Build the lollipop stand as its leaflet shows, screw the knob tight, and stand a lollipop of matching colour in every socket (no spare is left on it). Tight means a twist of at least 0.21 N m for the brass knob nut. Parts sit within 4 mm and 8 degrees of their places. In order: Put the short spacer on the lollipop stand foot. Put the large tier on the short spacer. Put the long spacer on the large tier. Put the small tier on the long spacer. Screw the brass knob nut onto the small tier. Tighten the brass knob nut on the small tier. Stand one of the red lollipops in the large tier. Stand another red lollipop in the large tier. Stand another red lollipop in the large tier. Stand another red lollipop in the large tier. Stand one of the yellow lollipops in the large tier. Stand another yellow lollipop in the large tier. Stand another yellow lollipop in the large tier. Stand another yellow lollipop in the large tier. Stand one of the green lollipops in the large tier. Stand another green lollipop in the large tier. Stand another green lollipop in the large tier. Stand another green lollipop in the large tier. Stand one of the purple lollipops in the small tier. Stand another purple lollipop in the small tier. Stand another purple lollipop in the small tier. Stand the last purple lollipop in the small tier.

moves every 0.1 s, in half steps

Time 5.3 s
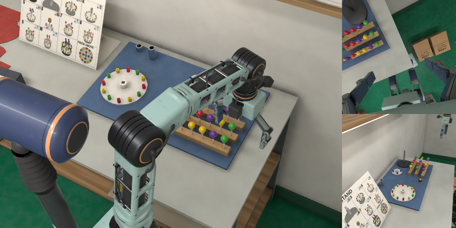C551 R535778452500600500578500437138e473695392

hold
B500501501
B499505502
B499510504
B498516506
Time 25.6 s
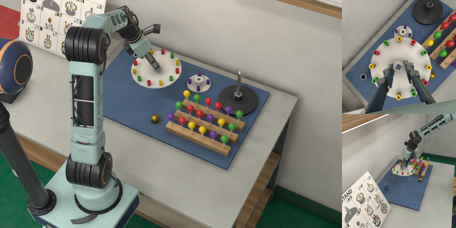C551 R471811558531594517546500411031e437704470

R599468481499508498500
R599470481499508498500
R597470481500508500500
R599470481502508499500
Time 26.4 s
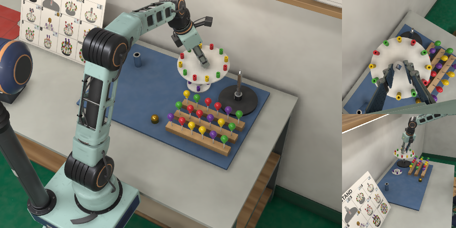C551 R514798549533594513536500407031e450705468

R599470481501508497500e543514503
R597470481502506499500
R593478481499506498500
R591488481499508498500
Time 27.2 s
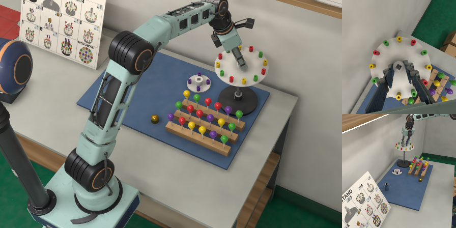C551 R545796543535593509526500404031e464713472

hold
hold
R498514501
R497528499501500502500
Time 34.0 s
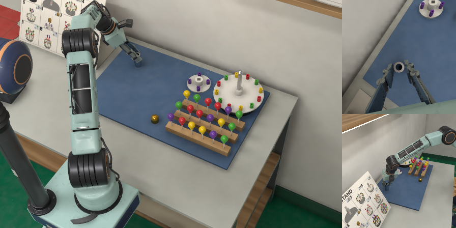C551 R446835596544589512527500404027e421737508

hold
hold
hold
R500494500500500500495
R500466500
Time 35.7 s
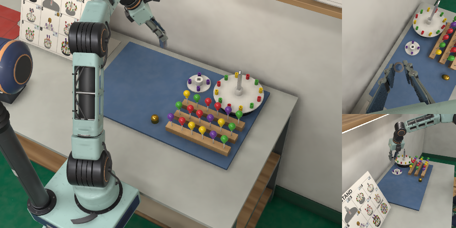C551 R475794580544589512527500404026e434714487

R595492449
R597492450
R595490450
R594490451
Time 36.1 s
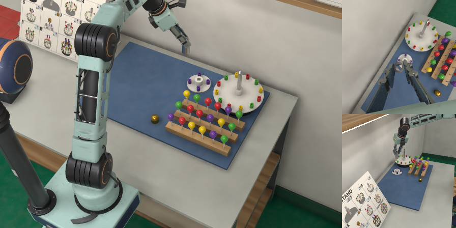C551 R499792567543589512527500404026e441709479

R593490449
R593492449
R593492449
R595492450
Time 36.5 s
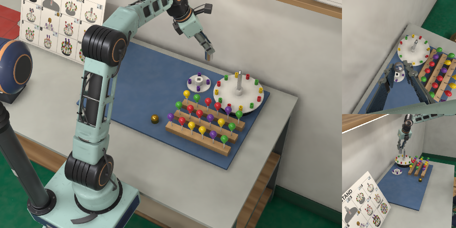C551 R519791556543589512527500404026e447707474

R595492450
R592492452
R588492453
R570494463
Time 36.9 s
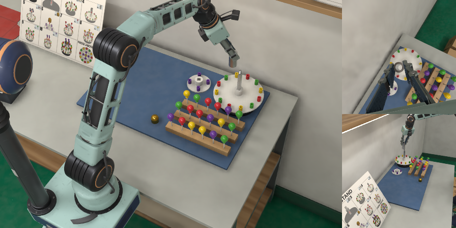C551 R539789545543589512527500404026e455708470

R550494473
R527496485
hold
hold
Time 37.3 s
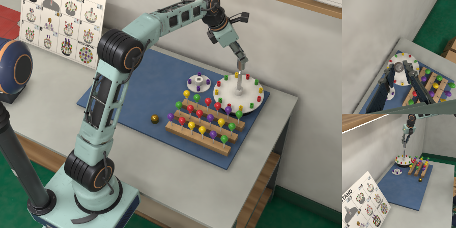C551 R544789542544589512527500404026e457709470

hold
R496512499
R493526498
R496532499
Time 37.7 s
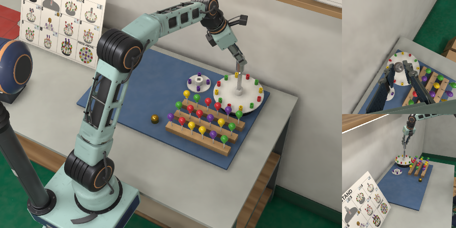C551 R543792542544589512527500404026e457709470

R498532501
R500532500
R500536500
R499548498
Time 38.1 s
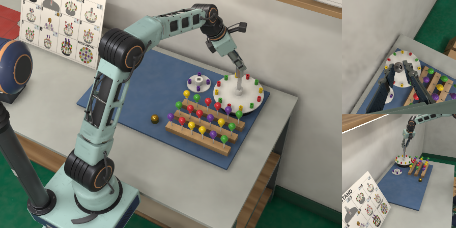C551 R543799542544589512527500404027e458710472

R497562499
R498568501
R496566499
R496552499
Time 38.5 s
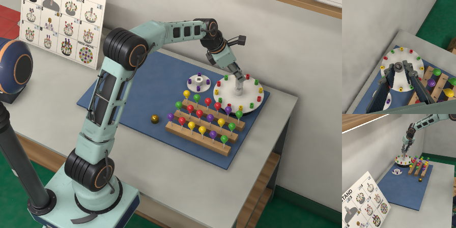C551 R544814542544589512527500404027e460713475

R496534499
R496514499
R496506499501500502500
hold
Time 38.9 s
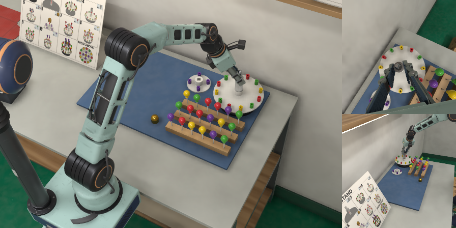C551 R544817542544589512527500404026e460714477

hold
R500500500500500500500
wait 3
R500498500500500500518
hold
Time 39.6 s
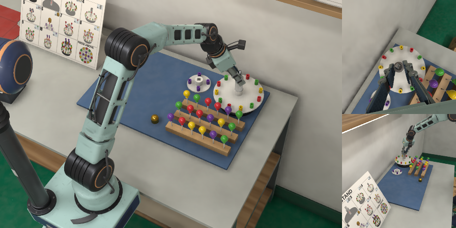C551 R544817542544589513527500404029e461714477

hold
hold
R500498500
R497476499
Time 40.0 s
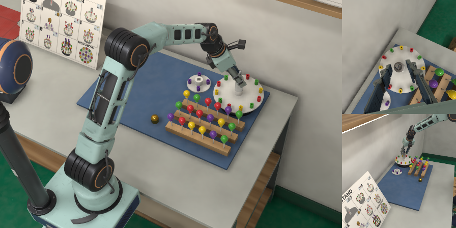C551 R544817542544589513527500404045e461714477

R496448499499498503500
R494422502499492503500
R493408504499488503500
R473426519497482505500
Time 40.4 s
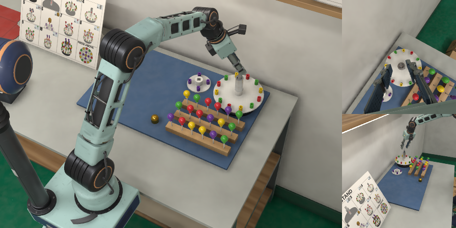C551 R542799543542590515533500406045e458710471

R447460538496478506500
R432500549497478505500
R427530553499482504500
R429546552499484503500
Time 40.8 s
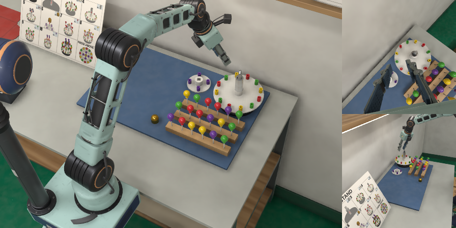C551 R527800554536591519548500412045e456709471

R429550552497486503500
R429554548497486505500
R436560544499484504500
R448572535499482504500
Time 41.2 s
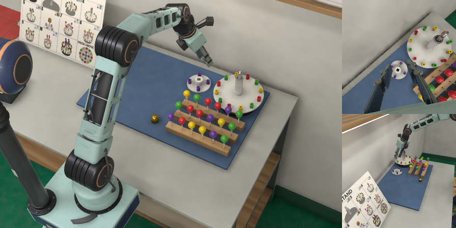C551 R512813564531593521558500418045e454712478

R462580527499484503500
R479572513499488503500
R491556505499490503500
R498530501
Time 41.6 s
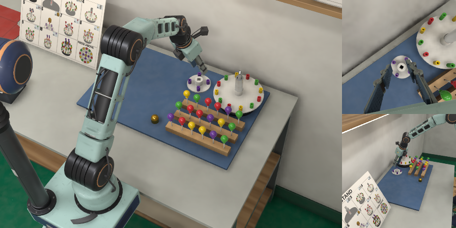C551 R509827567528593523565499424045e456717484

R500512500
hold
hold
R498520494
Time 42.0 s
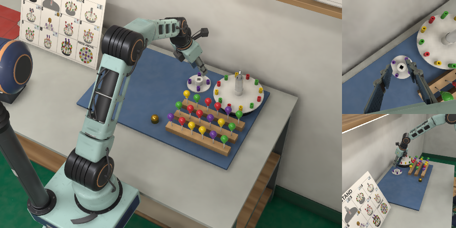C551 R509828567527593523565500424045e457717484

R495542491
R498552492500502500500
R499550496
R499542498
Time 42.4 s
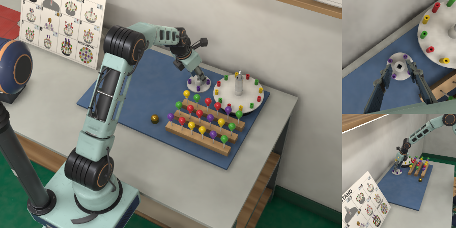C551 R508839566527594522564500423045e457720487

R500534500
R500518500
hold
hold
R500500500500500500480
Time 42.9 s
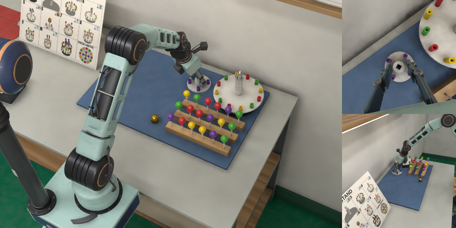C551 R508843566528593523564500423045e458722489

hold
hold
hold
hold
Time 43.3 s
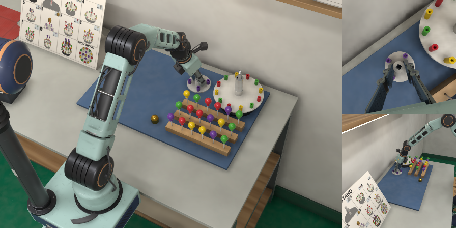C551 R508843566528593523564500423031e458723489

hold
R500494500500500500490
R500468500500502500500
R500436500500506500500
